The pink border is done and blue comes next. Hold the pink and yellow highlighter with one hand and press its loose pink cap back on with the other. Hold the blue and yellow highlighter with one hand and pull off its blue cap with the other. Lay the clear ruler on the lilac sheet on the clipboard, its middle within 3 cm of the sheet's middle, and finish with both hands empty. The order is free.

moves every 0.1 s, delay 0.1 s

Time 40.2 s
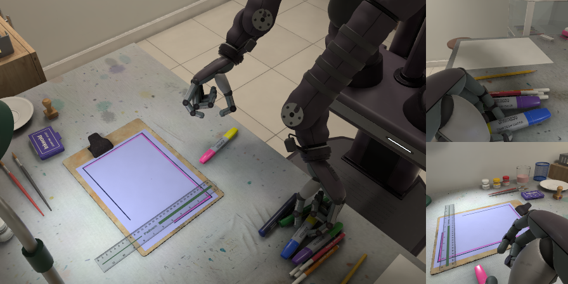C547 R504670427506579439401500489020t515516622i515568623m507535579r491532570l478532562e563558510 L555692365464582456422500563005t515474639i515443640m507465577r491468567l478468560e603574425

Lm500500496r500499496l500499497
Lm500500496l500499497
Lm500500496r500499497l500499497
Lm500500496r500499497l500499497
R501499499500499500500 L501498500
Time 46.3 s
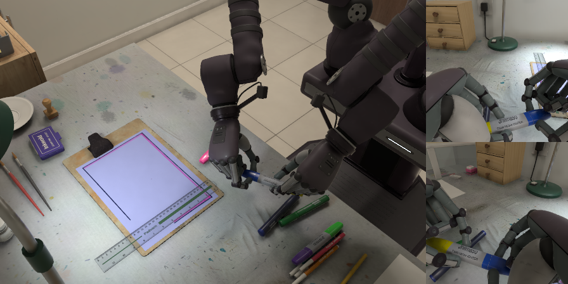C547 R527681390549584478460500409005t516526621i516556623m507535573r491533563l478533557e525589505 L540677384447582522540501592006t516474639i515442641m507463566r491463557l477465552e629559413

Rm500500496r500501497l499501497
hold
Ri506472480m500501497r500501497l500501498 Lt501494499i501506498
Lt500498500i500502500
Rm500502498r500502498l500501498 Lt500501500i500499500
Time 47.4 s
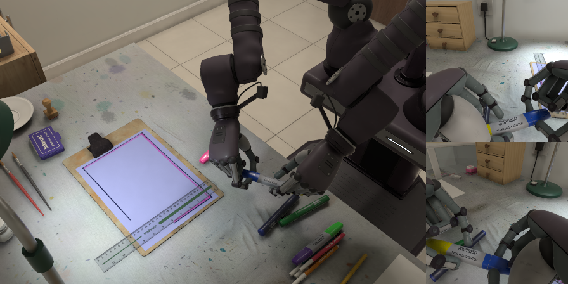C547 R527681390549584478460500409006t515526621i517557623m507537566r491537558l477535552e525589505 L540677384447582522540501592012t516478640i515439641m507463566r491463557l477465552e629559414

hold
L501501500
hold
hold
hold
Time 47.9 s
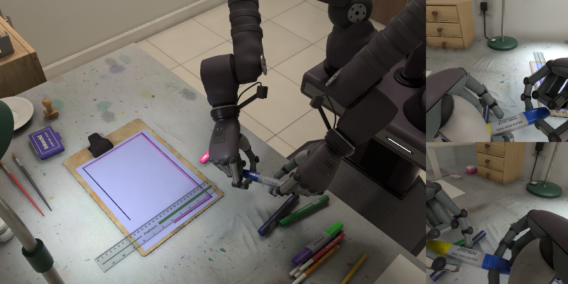C547 R528681390549584478460500409006t515526621i517557623m507537566r491537558l477535552e525589505 L540677384447582522540501592012t516478640i515439641m507463566r491463557l477465552e628559413

Lt499494500i500506500m500502514r500504513l501504511
hold
Lt499500500i500506500r500503510
Lt500491498i501509496m500500502l500500502
Lt502473491i503526487m500500497r500500497l500499498
Lt504457482i506538476m500500496l500500497
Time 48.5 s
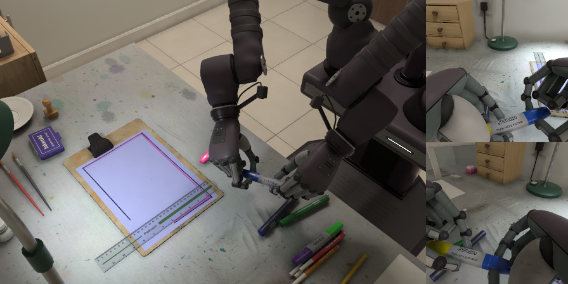C547 R528681390549584478460500409006t515526622i517557623m507537566r491537558l477535552e525589505 L540677384447582522540501592007t515476640i515444641m507465579r491468570l478469563e628559413

Lt505453478i508541473m500500496r500500496l500500497
Li509542473m500500496r500499496l500499497
Lt505455479m500500496l500499497
Lt505457480i508544471m500500496r500499497l500499497
Li508545471m500500496r500499497l500499497
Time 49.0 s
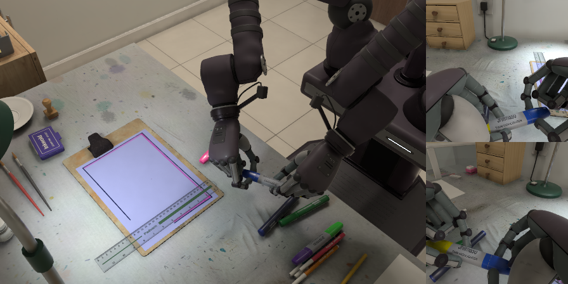C547 R527681390549584478459500409006t516526621i517557623m507537566r491537558l477535552e525589505 L540677384447582522540501592003t515471639i515442640m507465572r491467564l478467557e628559413

hold
L502499499m500499496r500499497l500499497
R500499502 L503499499
R498499502 L504499498m500499498r500499497l500499498
R496500503 L506499497m500498499r500499498
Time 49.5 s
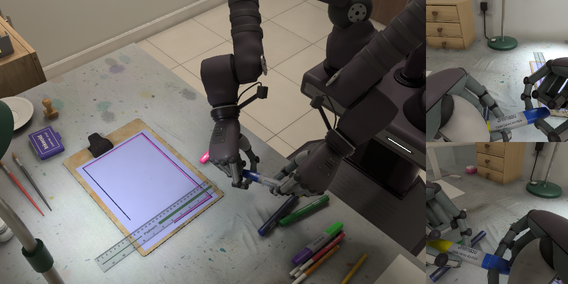C547 R528681390549584478460500409006t516526622i517557623m507537566r491537558l477535552e525589505 L540677384447582522540501592003t515471639i515443640m507464567r491465560l478466553e629559413

R494500503 L507499496
R493499504 L508499496
R496498502 L506498498
R498499501499500500500
Lt504460481i508547470r499499500l499499499
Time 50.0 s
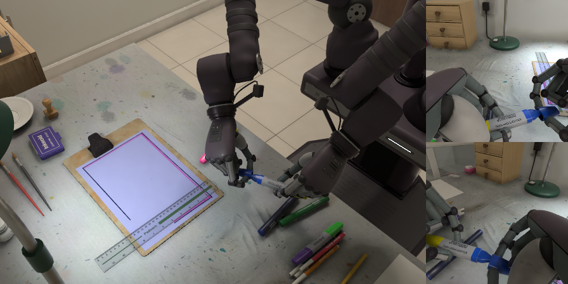C547 R525681391549584478460500409005t517527621i517556623m507537566r491537558l477535552e524591507 L542677383447582522540501592003t516470639i515441640m507462566r491464558l478465553e630559412

R501499500
hold
hold
R498499502t502521491i505476484m500501499l500501500 L503500499t504466485i507541477m500500499
R495499503t502517493i504479487 L506500498501499500500t503472490i505536483
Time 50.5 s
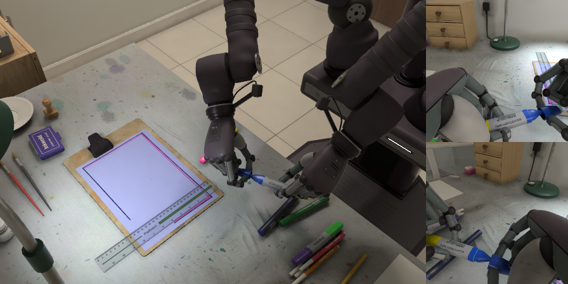C547 R525681391549584477460499409005t517527621i517556623m507537566r491537558l477535552e524591507 L542677383447582522540501592003t515470639i515441640m507462566r490463558l477464552e631559412

R490500506500501500500t502515495i504481489 L509499496501495500500t502476492i505532486
R487501509500502500500t501513495i503483490 L511499494500491500500t502478493i504529487
R491503510501504500500t500512496i503485491 L510499493500486500500t502478493i504526488
R499505510501507500500i503485492 L508500494500482500500t502478493i502524489
R507507509501509500500t500511496i503486492 L506499494500479501500t504479494i497522490
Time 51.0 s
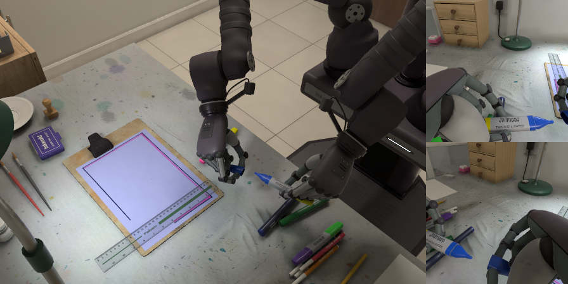C547 R521682394549584476457500410006t517526622i516556623m507538565r491537558l477536552e523592510 L546677380445582516529500596004t512473639i522444641m507462565r490463558l477464552e631558413

R510508509500510501500 L506500494500477500500t507480494i498521490e484503530
R511508509500510501500t501510496i503487492 L506500493500477500500t505480494i504520491e485504527
R510507510500510501500t500510497 L505499493500477500500
R510507510501511500500t500509497i502487493 L505499494500478500500t501480494
R509507509501511500500 L504499494500478500500
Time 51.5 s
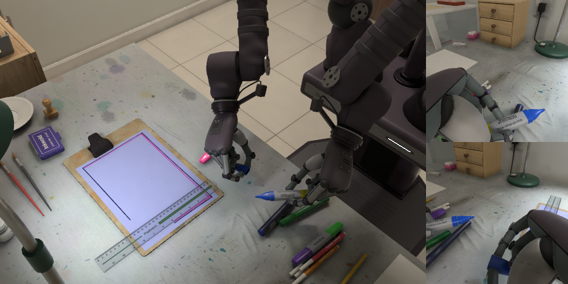C547 R525686398544584469442500418007t516526622i517556623m507538565r491537558l477536552e535578502 L548677376442581495491500600006t517474640i515444641m507462565r490463558l477464552e625559426

R510506508501510501500 L505500494500478500500i503519492
R509506508501510501500 L505500493501477500500t501481495
R507504507501508501500 L505500493501477500500
R504503505 L505500493501477500500
R502501503500502501500 L504500494500478500500
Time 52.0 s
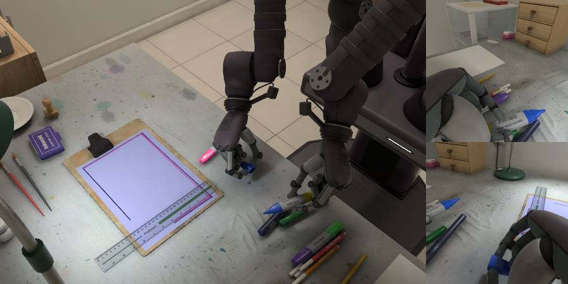C547 R527689401539585464432500427007t516526622i516556623m507538565r491537558l477536552e543570493 L550677372448582476457499590006t516474640i515444641m507462565r490463558l477464552e620562426

L504500494500478500500
L504501493500479500500
R501499500500500500500 L505503492500480500500e484510501
L508509490500485500500e484511501
L511515488500490500500e485510500
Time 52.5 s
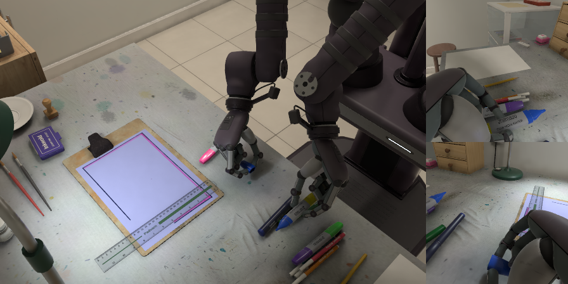C547 R527689401538585464431500427007t516526622i516556623m507538565r491537558l477536552e544570493 L552678368457582462433500574006t516474640i515444641m507462565r490463558l477464552e615565426

L511516489
L509512492500498500500
L506506496
L503502498t500481494
hold
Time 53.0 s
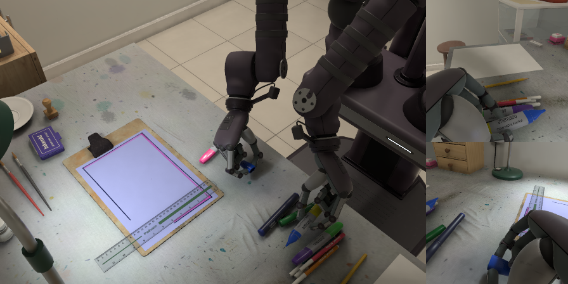C547 R527689401538585464431500427007t516526622i516556623m507538565r491537558l477536552e543570493 L556684365460582459428500570006t516474640i515444641m507462565r490463558l477464552e610568426

hold
hold
R501501499 L501502501
R502504499 L500505501500501499500
R502508499 L500510500500502498500
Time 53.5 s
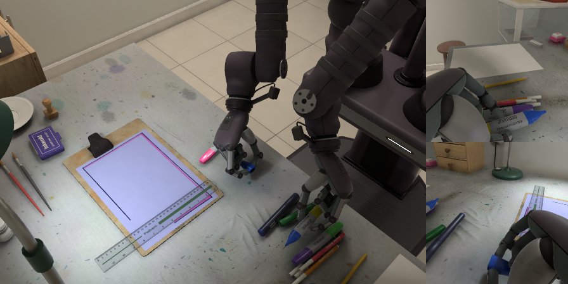C547 R528690401538585464431500427007t516526622i516556623m507538565r491537558l477536552e543571493 L556685365460582459429500570006t516474640i515444641m507462565r490463558l477464552e609568426

R501511500e496505490 L500513500500503498500
R501512500 L500514500
R501511500 L500514500
R501508500 L501510500
R501505500 L501506500
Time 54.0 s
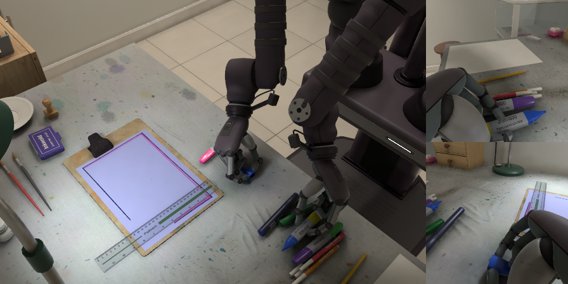C547 R528694401538585464431500427007t516526622i516556623m507538565r491537558l477536552e542572489 L555690364460583460430501572006t516474640i515444641m507462565r490463558l477464552e606571426

R501502500
Rt500507497i502490495 Lt501486496i502514494
Rt500502499i501497498 L501500500t500495499i500505498
Rt500499500i500501500 Lt500501500i500499500
Rt500496500i500502500 Lt500503500i500497500
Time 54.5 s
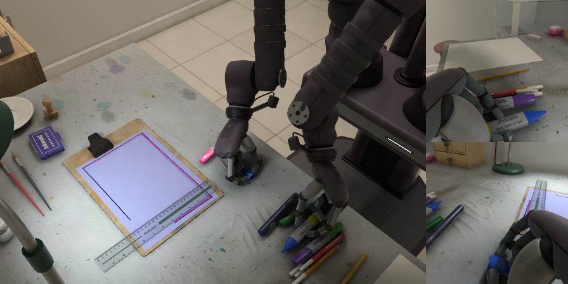C547 R528695401538585464431500427007t516526622i516557624m507538565r491537558l477536552e541573488 L555692364460583460430501572007t515475640i515443641m507462565r490463558l477464552e605572426

Rt499494501i499504500 Lt500504500i500497500
Rt499490500i499510499m500498506r500498505l500498504 Li500498500
Rt499495499i499508499m500499507r500498506l501496507
Ri500504499m500499507r500498506l500497508
Rm500499507r500499506l500499506
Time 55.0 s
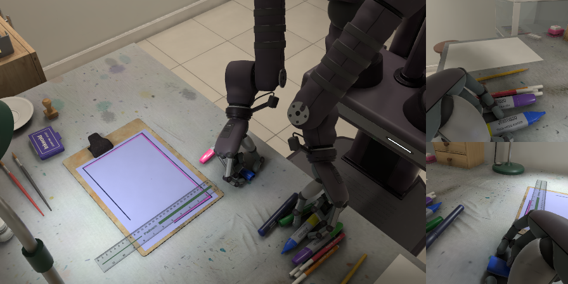C547 R528695401538585464431500427021t515516622i515567623m507537571r491535563l478533557e541573488 L555692364460583460430501572013t516478640i515440641m507462565r490463558l477464552e605572426

Rt500501500m500499506r500498506l500500504
Rm500499505
hold
Rm500500502r500500501
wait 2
R501495500 L501495500
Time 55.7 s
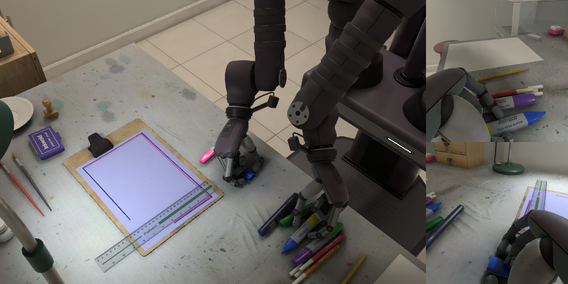C547 R528695401538585464431500427019t515517621i516567622m507535580r491532570l478532562e541573489 L555692364460583460430501572013t516479640i515440641m507462565r490463558l477464552e605572426

R501490500 L501490500
R501480500500501500500 L501481500t500499500i500499500m500501504r500502503l501502503
R499472500500502500500t500496500i500506500 L502473500m500501507r501502506l501503506
R495472497500506500500t499493500 L505467497500502501500m500501507r501502506l501503507
R490477494500510499500 L510465492500504501500m499500507r500501507l500501506e532478495
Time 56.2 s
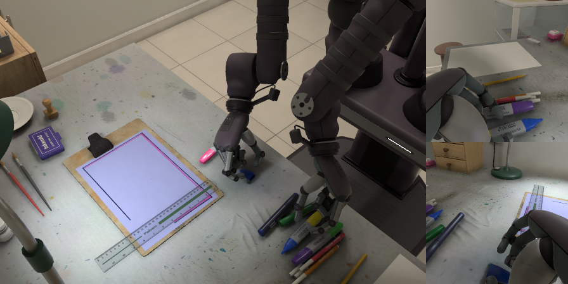C547 R527688401538585463430500429023t515515622i516570622m507535580r491533570l478532562e544570491 L556685364460583460430501572012t516478640i515439641m507463570r491466562l478467556e609569425

R485486490500516499500t500497500 L518466484499508503500m499501507r500502506l500501505e538477493
R480492488500520500500 L524468478498511504500m500501506r500502505
R479496487500522501500 L530469475497513505500m500500502
R478497486499523501500 L531470473497514505500m500501502
R477497486499523500500 L532470473497514505500
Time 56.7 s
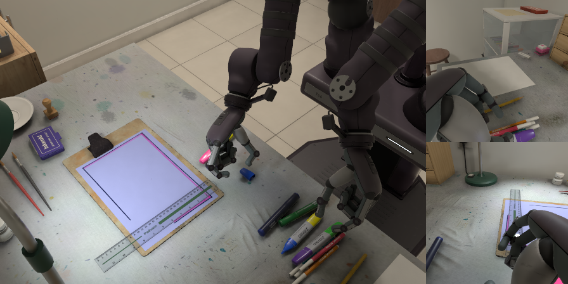C547 R518683395526584453412500452028t515511622i516573622m507535580r491533570l478532562e555565480 L565669355449579466444500583011t516478640i515438641m506464578r491468570l478468562e631557420

R477497486499523500500 L532471473498514505500
R477497486500523501500 L531471473498514505500
R478498486500523501500 L531471473497513505500
R477498486500523501500 L530471474497513505500
R477498486500523500500 L528473476497512505500
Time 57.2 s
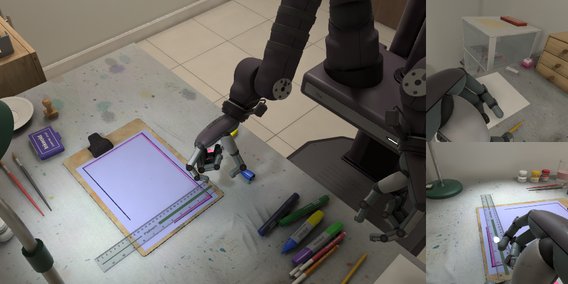C547 R508683389510584446402500482028t515511622i516573622m507535580r491533570l478532562e566566465 L577657345438574474461499592011t516478640i515438641m506465580r491468570l478468562e656553410

R478498486500523500500 L522480481498510504500
R478497486500523500500 L515486487498506503500
R478496486499522501500 L508492494
R478495486499521501500e570574435
R478495486499522501500e556582446
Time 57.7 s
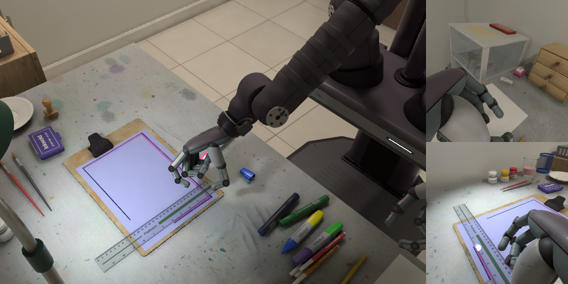C547 R497682382492583445401501516028t515511622i516573622m507535580r491533570l478532562e593580437 L584650338432571480472500596011t516478640i515438641m506465580r491468570l478468562e682558400

R477496486499523501500 L500499502500500500500
R476497486499524501500
R476498486499523501500
R477498486500523500500
R477499486500523500500
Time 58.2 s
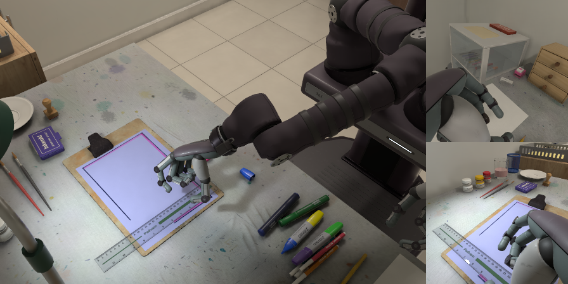C547 R486680375473583450412501548028t515511622i516573622m507535580r491533570l478532562e610616419 L584650338432571480472500596011t516478640i515438641m506465580r491468570l478468562e682558400

R478500485499523500500
R478503487499521501500
R483510490499516501500
R489519495499510500500
R495521498499505500500
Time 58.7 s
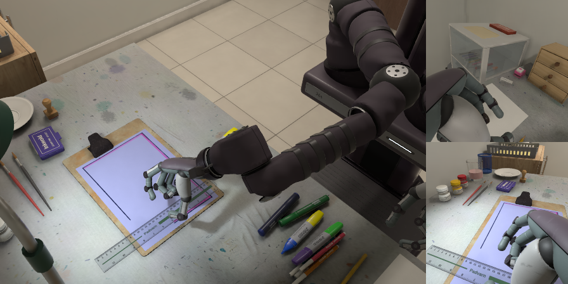C547 R476684369459582461432501573028t515511622i516573622m507535580r491533570l478532562e598637415 L584650338432571480472500596011t516478640i515438641m506465580r491468570l478468562e682558400

R498518500
R500510501
hold
hold
R500499501
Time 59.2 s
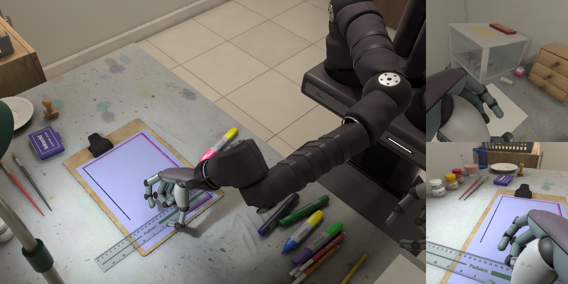C547 R475689369458582461433501575028t515511622i516573622m507535580r491533570l478532562e597640415 L584650339432571480472500596011t516478640i515438641m506465580r491468570l478468562e683558400

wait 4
R499499502 L499498502
hold
hold
hold
R501503501
R501507501
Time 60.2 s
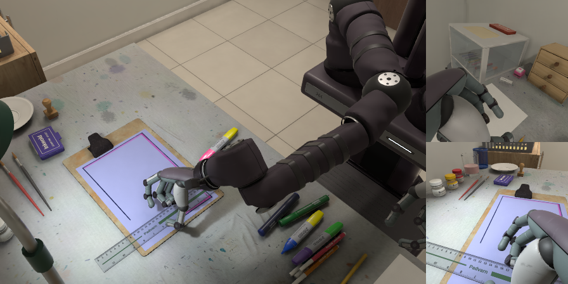C547 R475689369458582461433501574028t515511622i516573622m507535580r491533570l478532562e597640415 L584650339432571480472500596011t516478640i515438641m506465580r491468570l478468562e682558400

R501513500
R500514500499501501500e499505500
R500513500
R501508501
R500503501
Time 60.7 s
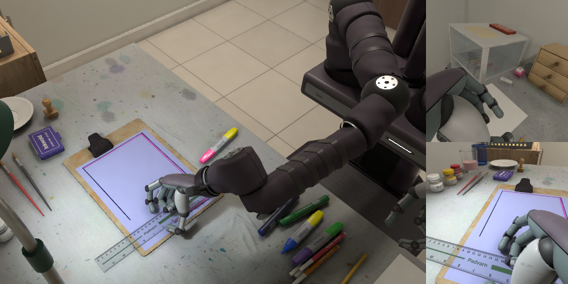C547 R475694369457582461434501575028t515511622i516573622m507535580r491533570l478532562e597642415 L584650339432571480472500596011t516478640i515438641m506465580r491468570l478468562e683558400

hold
R500500501
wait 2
Rt500505500i500495500
hold
R500500501t500505500i500495500
Rt500504500i500495500
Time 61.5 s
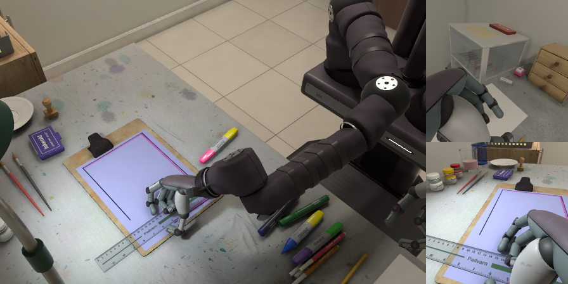C547 R475695369457582461434501575023t515514622i516569622m507535580r491533570l478532562e597642415 L584650339432571480472500596011t516478640i515438641m506465580r491468570l478468562e683558400

R500501501
Ri500496500
R500501500t500498500i500499500
Rt499501499i500496499m500500498r500500499l500500499
Rt500503499i501495498m500500496r500500496l500500497
hold
Rm500500496r500500496l500500497
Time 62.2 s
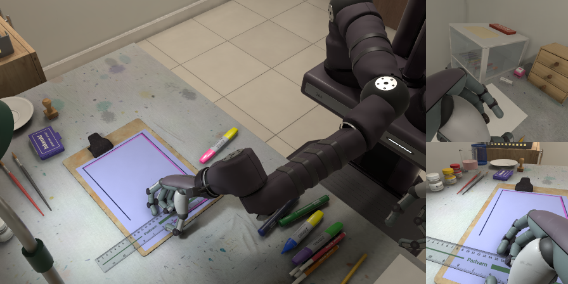C547 R475695369457582461434501575019t515517622i515566622m507536578r491533568l478532561e597642415 L584650339432571480472500596011t516478640i515438641m506465580r491468570l478468562e683558400

Rt500504499i501494498m500500496r500501496l500501497
Rm500500496l500501497
Rm500500496r500501497l500501497
Rm500500496r500501497l500501497
hold
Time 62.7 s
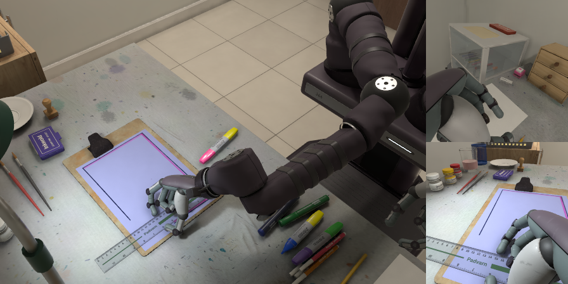C547 R475695369457582461434501575019t516517622i516566622m507536571r491534562l478533556e597642415 L584650339432571480472500596011t516478640i515438641m506465580r491468570l478468562e683558400

Rm500501496r500501497l499501497
hold
R500499500
R500498500m500501499r500502499l500501499
R500494501
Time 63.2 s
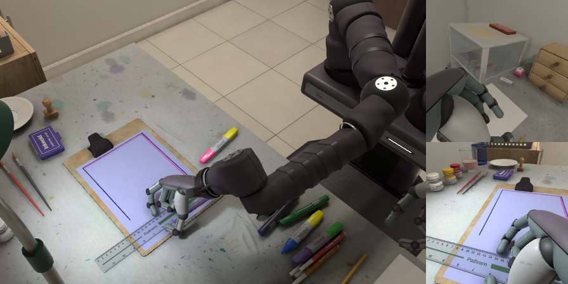C547 R475695369457582461434501575020t516517622i516566622m507537566r491535558l477535552e597642415 L584650339432571480472500596011t516478640i515438641m506465580r491468570l478468562e683558400

R499488504t499503499i500495499r500501500l500500501
R496483509t499502499i500496499m500499503r500499502l500499502
R492482516m500499504r500498503l500499503
R487485526m500499505r500498504l500499503
R482491535
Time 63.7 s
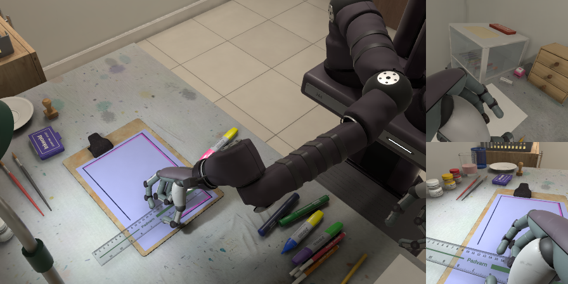C547 R473690372457582461434501575019t515517622i515566623m507536569r491535560l477534554e597639415 L584650339432571480472500596011t516478640i515438641m506465580r491468570l478468562e683558400

R479495541
R478499544
R480502541
R483508535
R487512526
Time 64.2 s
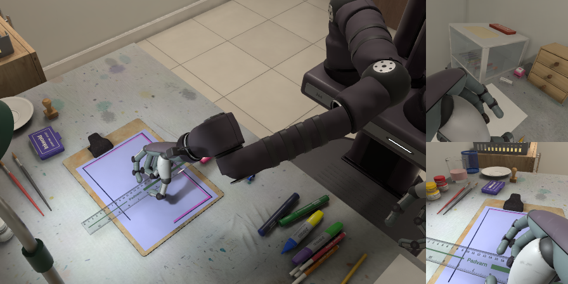C547 R464689389458582461434501575019t515517622i515566623m507536571r491534562l477534556e594633415 L584650339432571480472500596011t516478640i515438641m506465580r491468570l478468562e683558400

R492514517
R496513509
R499509504
R500505501
hold
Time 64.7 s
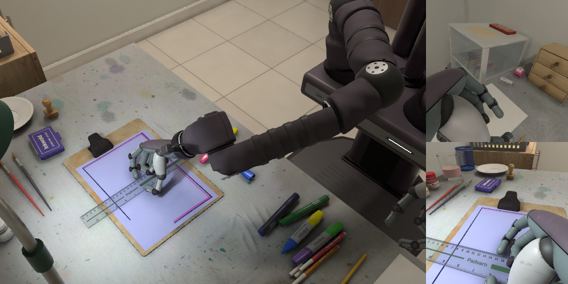C547 R461694394457582461434501575019t515517622i515566623m507536571r491534562l477534556e591634415 L584650339432571480472500596011t516478640i515438641m506465580r491468570l478468562e683558400

R500500501
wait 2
Rt500501500i501497499m500499502r500499502l500499501
Rt499498500i500501499m500499504r500499504l501499504
Rt499495500i499506500m500499507r500498506l501499505
Rt499494500i499508500m500500507r500499506l500499505
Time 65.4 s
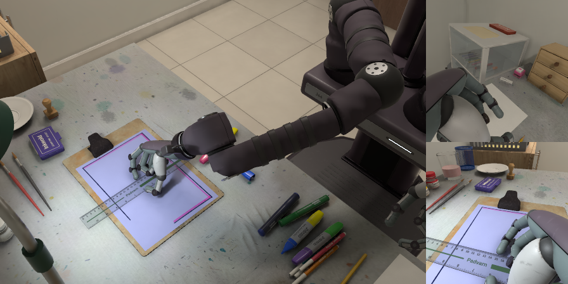C547 R461695394457582461434501575019t515516622i516566623m507535573r491533564l477533557e591634415 L584650339432571480472500596011t516478640i515438641m506465580r491468570l478468562e683558400

Rt499496500
Rt500497500
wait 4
R500498501
R500494501t501500500
R500486501
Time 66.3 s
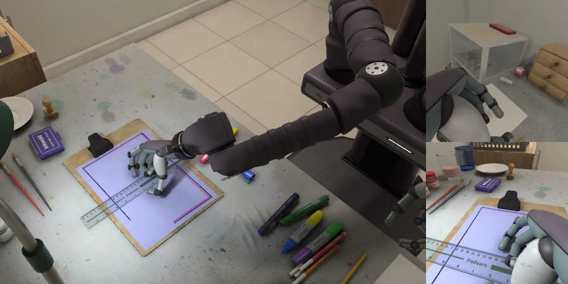C547 R461694394457582461434501575030t515510622i515573623m507535580r491532570l477532562e591634415 L584650339432571480472500596011t516478640i515438641m506465580r491468570l478468562e683558400

R500476502500499500500t500501500e502488501
R501470509500498500500t500496509i500511517
R501467520499496501500t500490516
R500466532498494502500t501492513i501508511
R500467543497491503500t500496506
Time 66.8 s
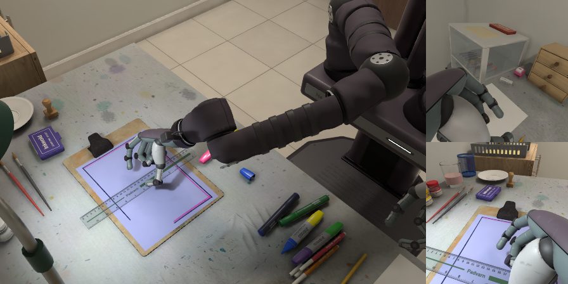C547 R461685397458582460432501573039t515505632i514583638m507535580r491532570l477532562e592627416 L584650339432571480472500596011t516478640i515438641m506465580r491468570l478468562e683559400

R500468549496490503500
R500469552496489503500t499498501
R500471551496490503500
R501472549497490502500
R501473548497490502500
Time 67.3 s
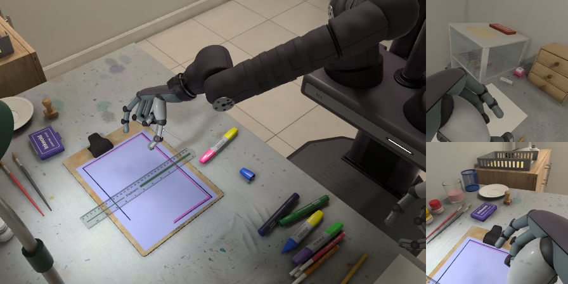C547 R461671416461577450422502563045t515500638i515584639m507535580r491532570l477532562e588594428 L584650339432571480472500596011t516478640i515438641m506465580r491468570l478468562e683559400

R500472548497490503500
R500472548497490503500
R500471548497490503500
R500471547496490502500
R500477538497492502500
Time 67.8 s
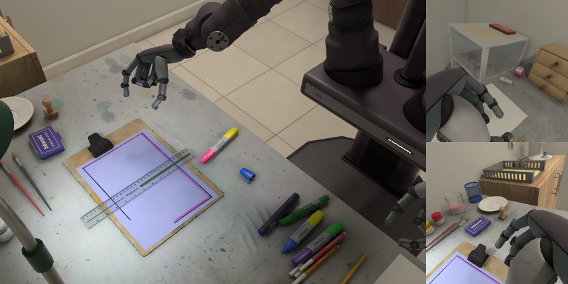C547 R461659437466574441413500550046t515499639i515584639m507535580r491532570l477532562e575564464 L584650339432571480472500596011t516478640i515438641m506465580r491468570l478468562e683559400

R500484527497494502500
R500492513499497501500
R501496506
R501498501
hold
